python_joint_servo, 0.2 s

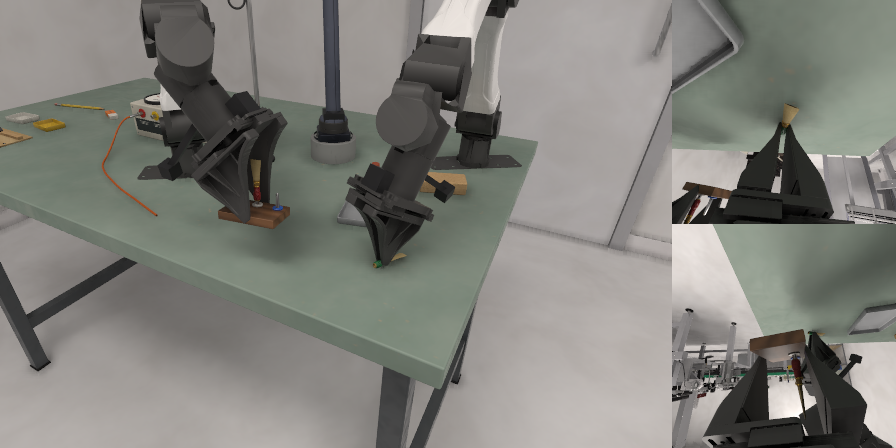R joints 17 -1 119 27 63 -42, 397 -143 92, 36 58 -73, -90 42 -10, 49. L joints 34 25 100 28 77 -23, 414 36 14, 24 -43 -87, 86 50 -1, 8. Camera 900 -83 363, -85 9 -51, 10 100 1
right.servo_j([0.297, -0.025, 2.084, 0.472, 1.102, -0.725])
right.gripper.move(0.049)
left.servo_j([0.594, 0.443, 1.749, 0.484, 1.350, -0.394])
left.gripper.move(0.008)

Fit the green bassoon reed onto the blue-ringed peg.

right.gripper.move(0.039)
left.servo_j([0.594, 0.440, 1.720, 0.538, 1.345, -0.395])
left.gripper.move(0.004)
